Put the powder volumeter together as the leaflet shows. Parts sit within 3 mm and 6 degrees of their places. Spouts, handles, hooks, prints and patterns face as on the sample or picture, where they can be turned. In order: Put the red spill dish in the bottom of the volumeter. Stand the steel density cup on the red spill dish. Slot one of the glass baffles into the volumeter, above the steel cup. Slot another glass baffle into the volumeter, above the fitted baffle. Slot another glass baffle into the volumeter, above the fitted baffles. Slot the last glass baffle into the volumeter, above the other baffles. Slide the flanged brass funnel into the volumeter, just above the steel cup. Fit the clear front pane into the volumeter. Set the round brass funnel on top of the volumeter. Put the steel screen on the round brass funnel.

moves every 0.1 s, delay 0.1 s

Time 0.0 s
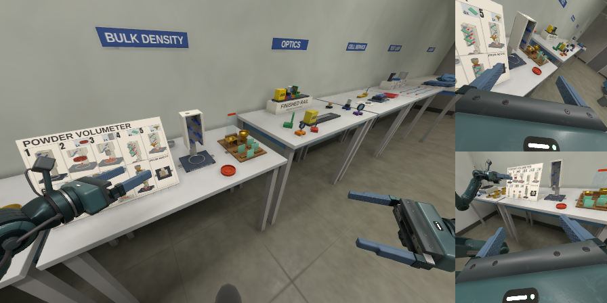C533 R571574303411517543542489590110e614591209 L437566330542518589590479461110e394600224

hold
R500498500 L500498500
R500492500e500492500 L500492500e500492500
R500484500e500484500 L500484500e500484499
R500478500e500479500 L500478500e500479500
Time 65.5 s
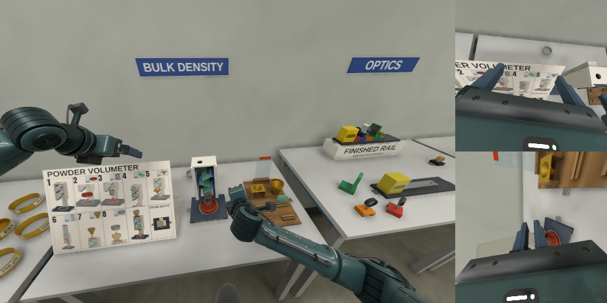C533 R513611352498551586530582452012e581601278 L419565349503570571600500496107e372557258

R535515507482505502500
R535515507482506502500
R534514508481506502500
R533514509481505503500
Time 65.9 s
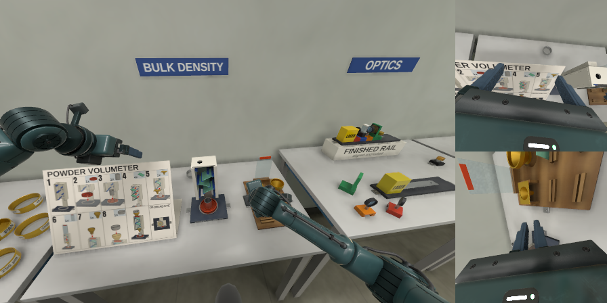C533 R528617355502573569523566429012e587598278 L419565349503570571600500496107e372557258

R533514509481505503500
R533514510482505502500
R532513511482505502500
R532513512482505502500
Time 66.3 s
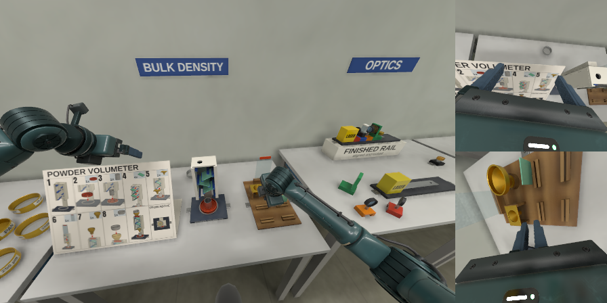C533 R542623359503589546516545412012e591594281 L419565349503570571600500496107e372557258

R532512513481505502500
R531511513481505502500
R529510513483505502500
R528510513484505502500
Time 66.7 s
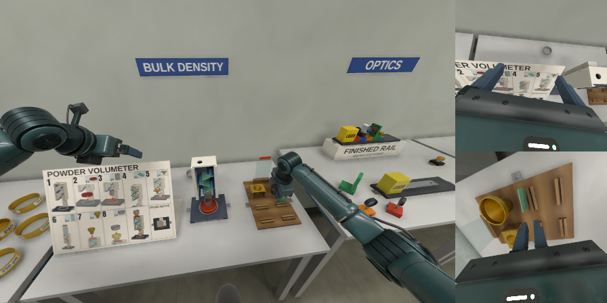C533 R555629365502598519508519402012e589588288 L419565349503570571600500496107e372557258

R524508511486504502508
R517505507490503501500
R509503503495502500500
R504502501
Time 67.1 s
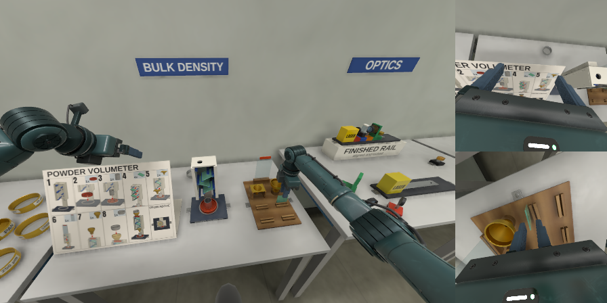C533 R564632369500600501503501400020e584581295 L419565349503570571600500496107e372557258

R501501501500500500500
hold
hold
hold
R500504502500500500494
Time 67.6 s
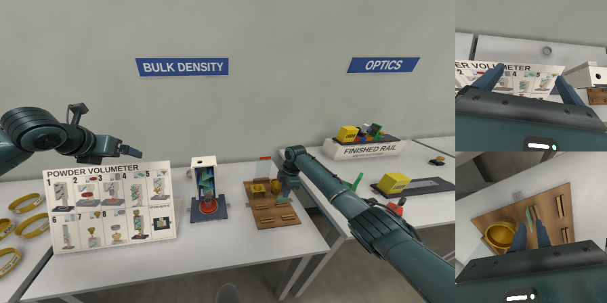C533 R564632369500600500503500400020e583580296 L419565349503570571600500496107e372557258

R500509503
R500514503
R500517502501500500500
R499516501
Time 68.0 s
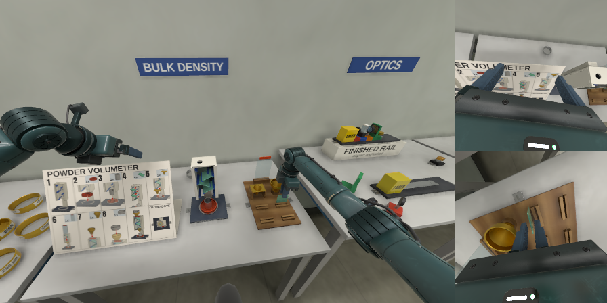C533 R564635370500600500503500400014e581580297 L419565349503570571600500496107e372557258

R500512500
R500506501
R500502500
hold
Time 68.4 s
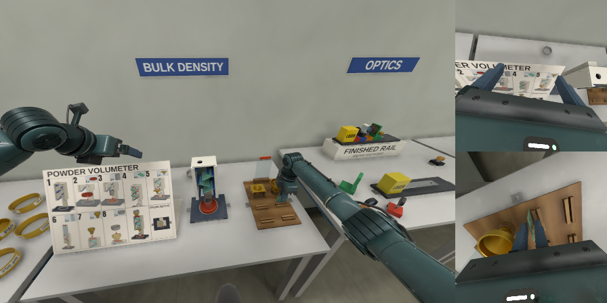C533 R564641370500600501502501400014e580581296 L419565349503570571600500496107e372557258

R500500500500500500486
hold
hold
hold
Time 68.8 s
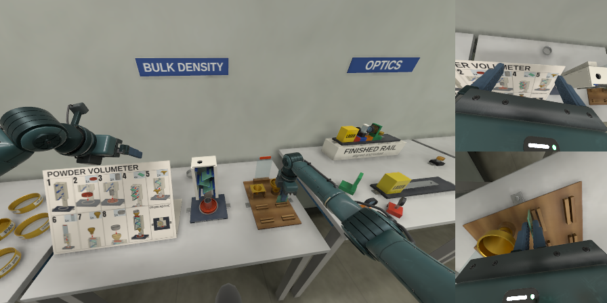C533 R564641370500600501502501400004e580582296 L419565349503570571600500496107e372557258

hold
hold
R500498500
R500493500
R499486500
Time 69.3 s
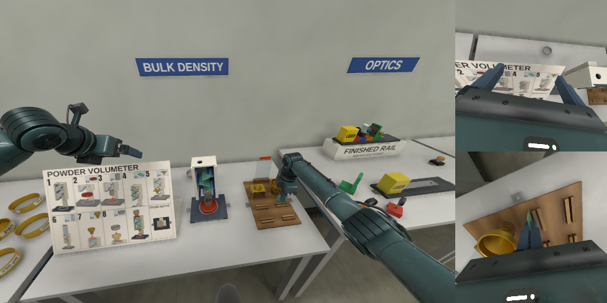C533 R564640370500600501503501400001e580581296 L419565349503570571600500496107e372557258

R494481498503500501500
R487479495507501502500
R476481490511502504500
R466482486515503505500
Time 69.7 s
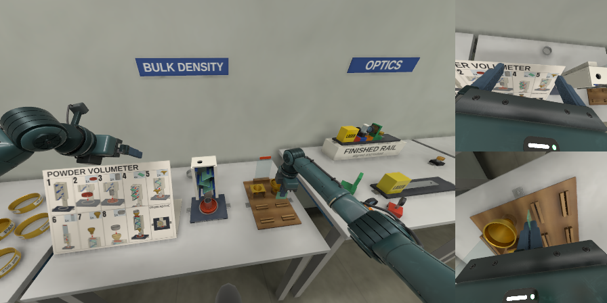C533 R561633369498600506502506400001e584583294 L419565349503570571600500496107e372557258

R462483484517503505500
R460483484518502506500
R460484484518502506500
R461484484518502506500
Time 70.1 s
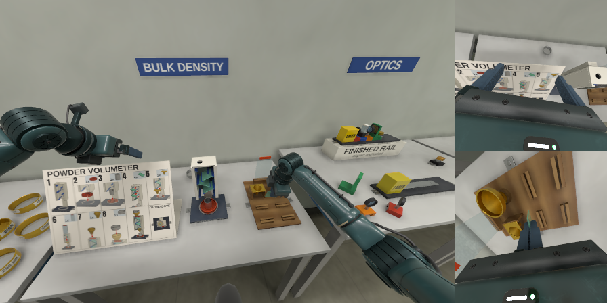C533 R546625363492595530496530405001e589592284 L419565349503570571600500496107e372557258

R462484485518503505500
R463483485517503505500
R463483485517502506500
R464482486518502506500
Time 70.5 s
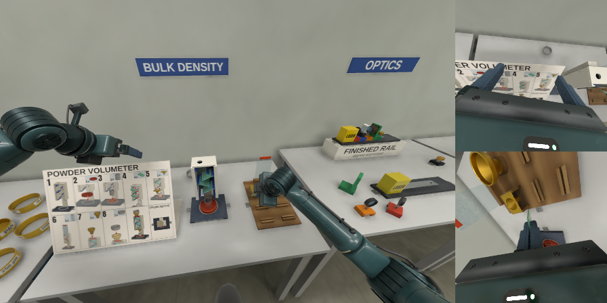C533 R530618356487583554489553416001e588599277 L419565349503570571600500496107e372557258

R465482486518503505500
R465482487518503505500
R465481488518502506500
R466480488518502506500
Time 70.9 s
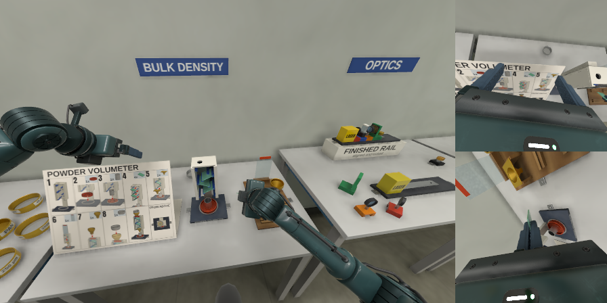C533 R513609349483561577479574436001e580607270 L419565349503570571600500496107e372557258

R467480489518503505500
R467479491518503505500
R467479493518503505500
R467479495518503505500
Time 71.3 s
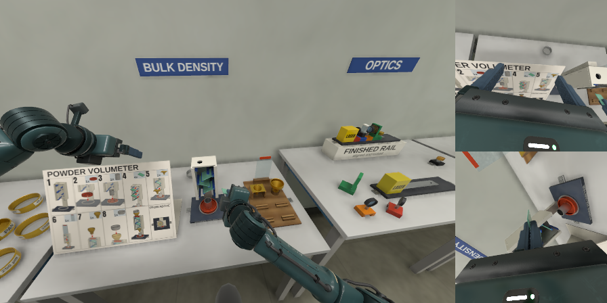C533 R501602345482541590472585456001e573610267 L419565349503570571600500496107e372557258

R467479498519503506500
R468480500518502506500e476501502
R472483502516502504500e479498505
R477485504513502503500
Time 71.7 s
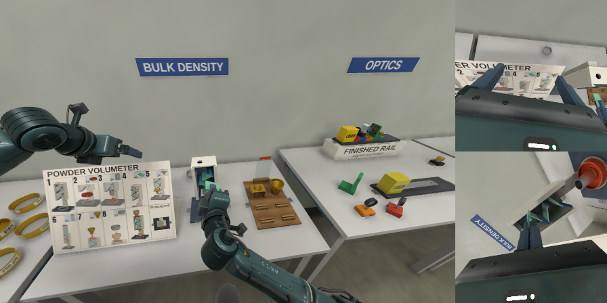C533 R486593344484514598463591481001e561612266 L419565349503570571600500496107e372557258

R485491504509501502500
R493496504504500501500
R499499504501500501500
R500500504
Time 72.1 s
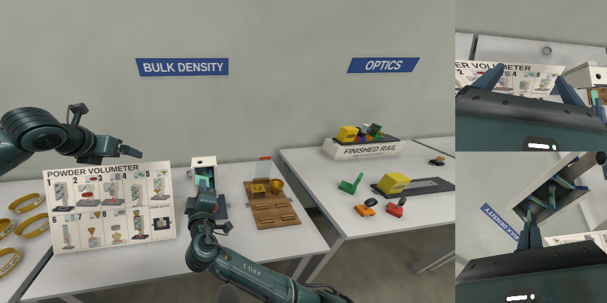C533 R479589345486500599459591494001e555611268 L420565349503570571600500496107e372557258

R500500502500500500500
hold
hold
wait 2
R500500501
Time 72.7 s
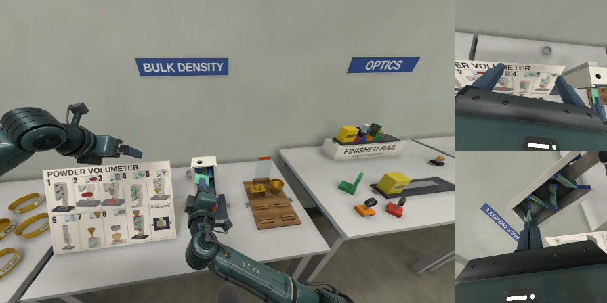C533 R479589346486500599459591494001e555611268 L419565349503570571600500496107e372557258

R500500503
R500500505500501501500
R500500506
R499500506
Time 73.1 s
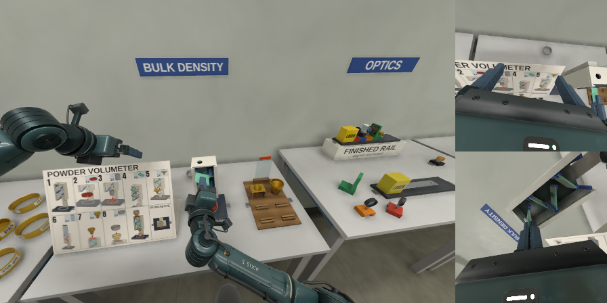C533 R479589348487500599458591494001e554611268 L419565349503570571600500496107e372557258

R499500506
R499500505
R499499505
R499499504
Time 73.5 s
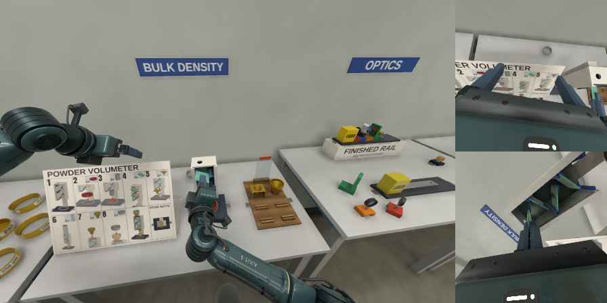C533 R479589350487500599458591494001e553610270 L419565349503570571600500496107e372557258

hold
hold
hold
R500501506
R499501513
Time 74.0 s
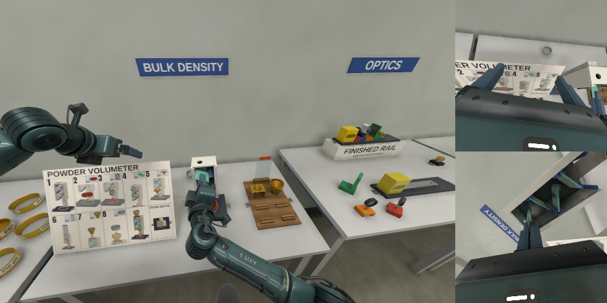C533 R479589351487500599458591494001e553610270 L419565349503570571600500496107e372557258

R497500521
R496500525
R497500521
R498499513
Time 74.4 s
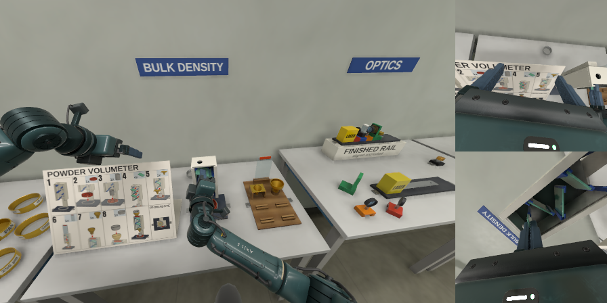C533 R478589359487500599458591494001e551608274 L419565349503570571600500496107e372557258

R500500506
hold
hold
R500500500
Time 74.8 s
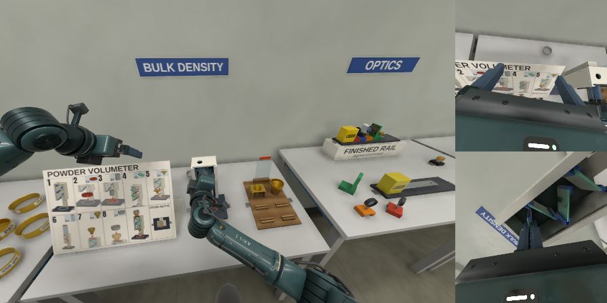C533 R477589362487500599458591494001e550606276 L419565349503570571600500496107e372557258

hold
hold
R500500500500500500511
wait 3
R500500497
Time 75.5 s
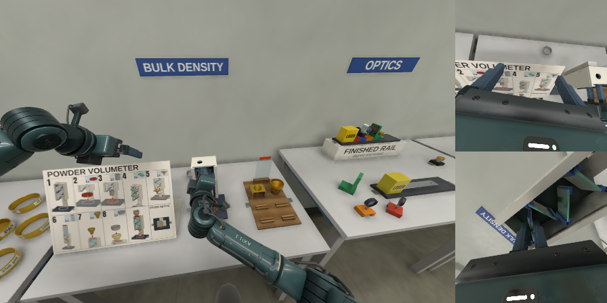C533 R477589362487500599458591494012e550606276 L419565349503570571600500496107e372557258

R501500491
R503501482
R505502475499500499500e509507490
R512506476496499497500
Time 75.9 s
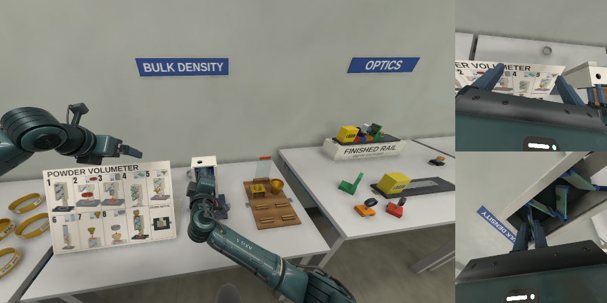C533 R478589358487500599458591494012e551608273 L419565349503570571600500496107e372557258

R523515482492498495500
R533523490489498492500
R539528497488497491500
R542531504487497491500
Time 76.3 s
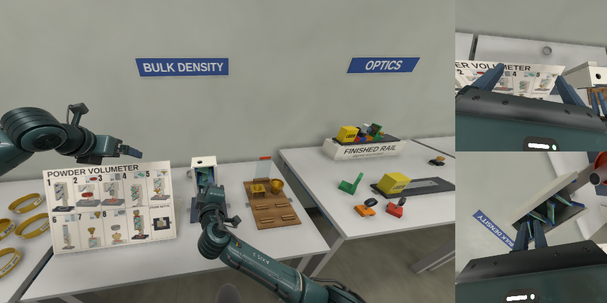C533 R487595350485512598465592484012e562611269 L419565349503570571600500496107e372557258

R543532508486497490500
R542531511486497490500e539487505
R541531514486497491500
R541530517486497491500
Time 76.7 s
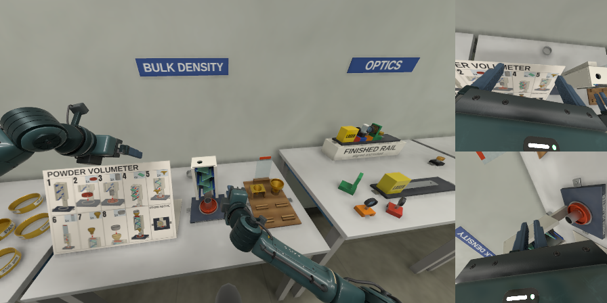C533 R505608353483533593480591464012e579608268 L419565349503570571600500496107e372557258

R540530520486497490500
R539529522486497490500
R538529523486497490500
R536527524486497491500
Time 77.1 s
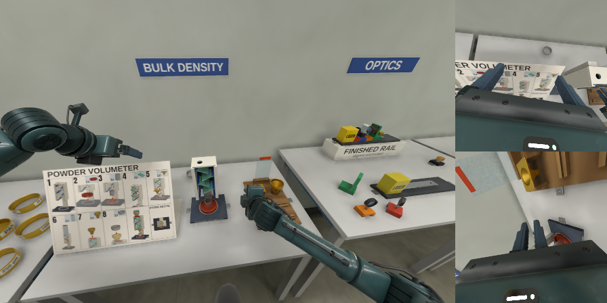C533 R524622363486556582497582443012e593598274 L419565349503570571600500496107e372557258

R533525523487497491500
R527520520489497493508
R518513513493498495500
R509507507496499497500
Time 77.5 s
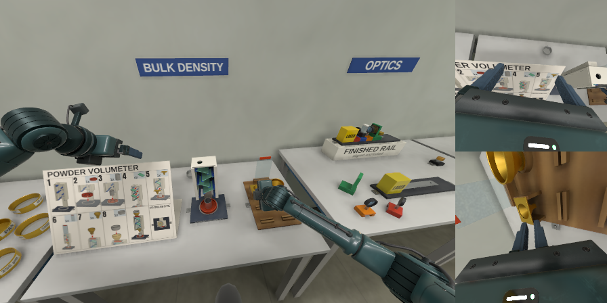C533 R536631372489569571508572431018e595593279 L419565349503570571600500496107e372557258

R503503502
hold
hold
hold
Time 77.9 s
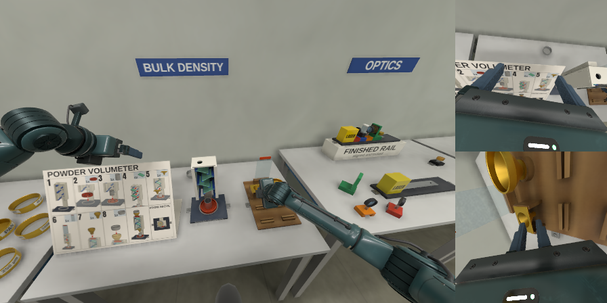C533 R538633373490572569511569429020e594592281 L419565349503570571600500496107e372557258

hold
R499503505500500501500
R499507509
R499509511501500501500
R499509509
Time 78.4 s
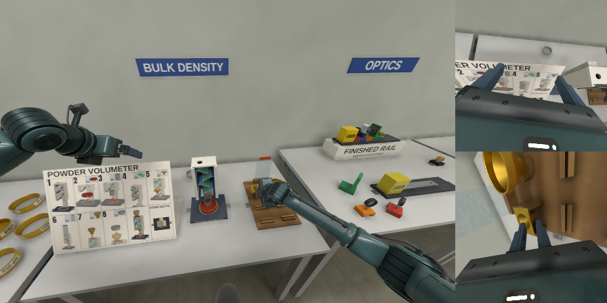C533 R538635376490572569510570429020e593592281 L419565349503570571600500496107e372557258

R499506505
R500502502
hold
R501500500500500500480
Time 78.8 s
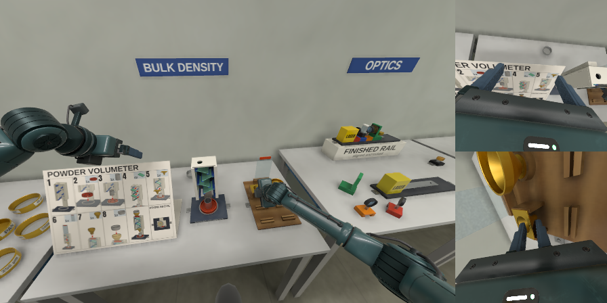C533 R538637378489571569510570429020e591593282 L419565349503570571600500496107e372557258

R500500500
hold
hold
hold
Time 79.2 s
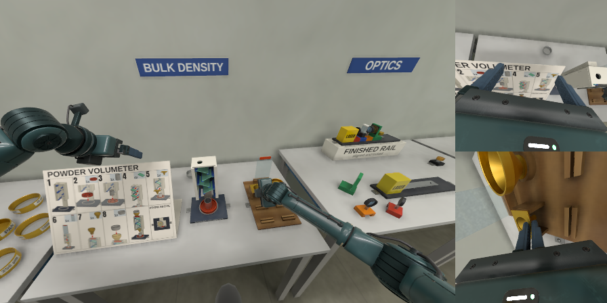C533 R538637378489571569509570429004e591592282 L419565349503570571600500496107e372557258

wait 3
R500494500
R500485500
R500473501
R498467499 L500500500
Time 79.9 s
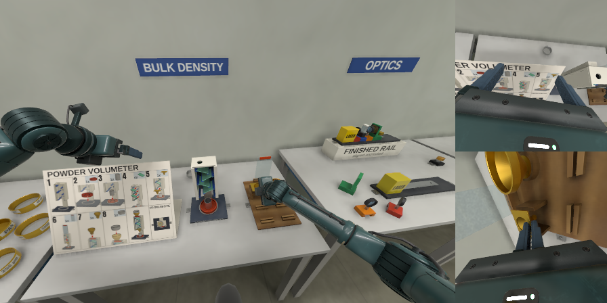C533 R538631378489571569510570429004e593591283 L419565349503570571600500496107e372557258

R492472492
R486481483
R477489472500501500500
R470493463
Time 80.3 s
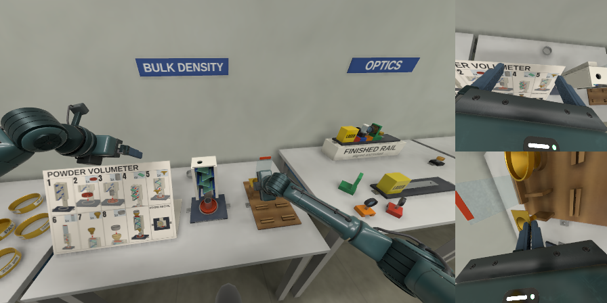C533 R534623373490571569510570429004e594589283 L419565349503570571600500496107e372557258

R465497460
R465499460
R463500461499500499500
R462501463
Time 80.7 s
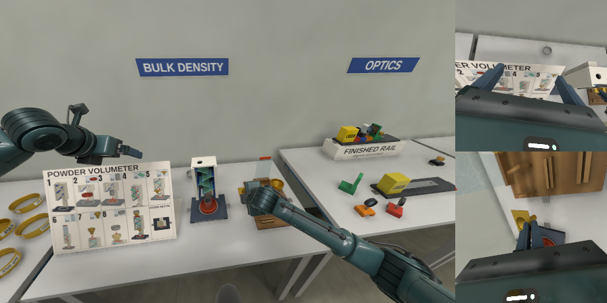C533 R519621355490572569509570429004e590595281 L419565349503570571600500496107e372557258

R459502466
R457502471
R453502480e462507507
R451502488
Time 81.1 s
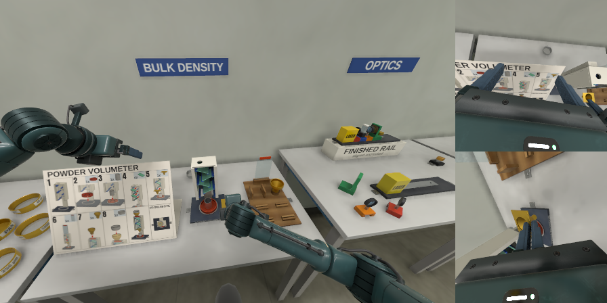C533 R501622342491572569509569428004e578600281 L419565349503570571600500496107e372557258

R455500495
R464500499500499500500
R478500503
R490500504
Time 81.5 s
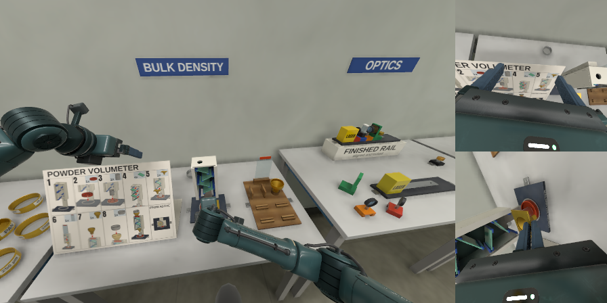C533 R484622340491572568510569428004e561601284 L420565349503570571600500496107e372557258

R497500503
R499499503
hold
hold
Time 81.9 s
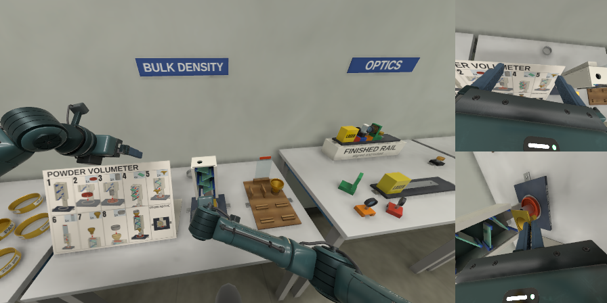C533 R482622341490572568510569428004e558600285 L420565349503570571600500496107e372557258

R500500500
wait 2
R500500501
R499500502500500501500
R498500504
R498500505
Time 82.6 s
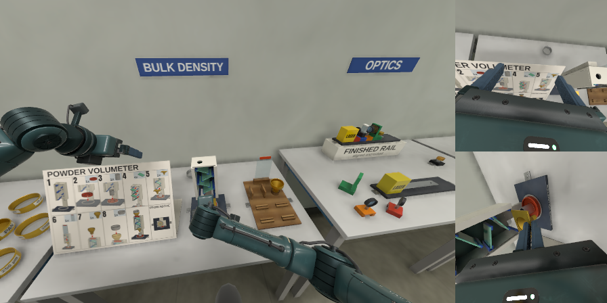C533 R482623342490572568509569428004e558600285 L419565349503570571600500496107e372557258

R499499506
R499499506
R500500506
R500500505
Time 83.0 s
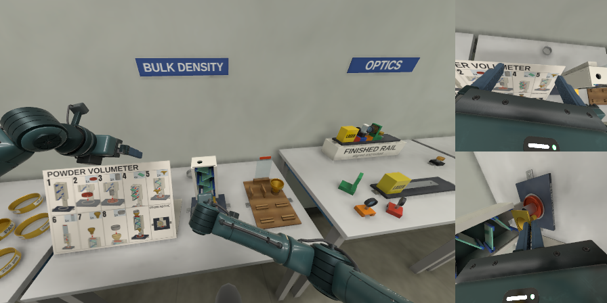C533 R481622345490572568509569428004e557599286 L419565349503570571600500496107e372557258

R499500505
R499500505
hold
R500499501
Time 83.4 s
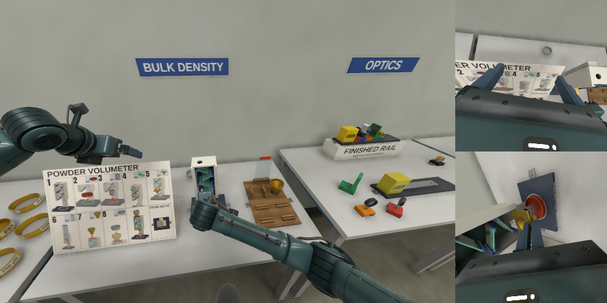C533 R481623347490572568509569428004e557598286 L419565349503570571600500496107e372557258

hold
hold
hold
R499500505
R498501511
